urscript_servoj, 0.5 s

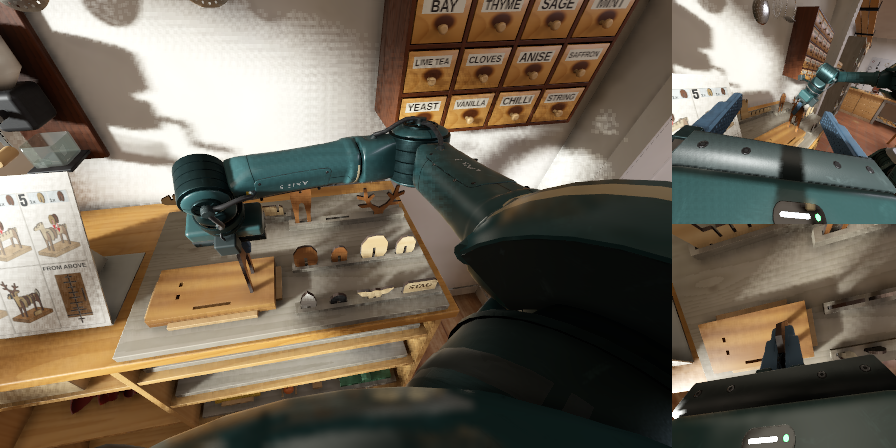R joints 76 35 -83 108 -122 97 101, 483 -147 137, 31 -18 -93, -50 -87 0, 6. L joints 37 31 -7 72 -55 86 -72, 539 213 279, 12 -99 10, -99 -12 1, 110. Torso joints 427. Base. Head -40 44. Camera 93 -53 539, 56 -46 -69, -64 -77 0
servoj([1.3288, 0.6066, -1.4452, 1.8869, -2.1233, 1.6951, 1.7565]) # right
rq_move(242) # right
servoj([0.6434, 0.5493, -0.1191, 1.2576, -0.9514, 1.4924, -1.2569]) # left
rq_move(0) # left
set_torso([0.427])
set_base([0.000, 0.000, 0.0000])
set_head([-0.6936, 0.7611])

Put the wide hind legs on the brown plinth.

servoj([1.3116, 0.6098, -1.4553, 1.8868, -2.1442, 1.6797, 1.7611]) # right
rq_move(207) # right
set_base([0.000, 0.000, 0.0001])
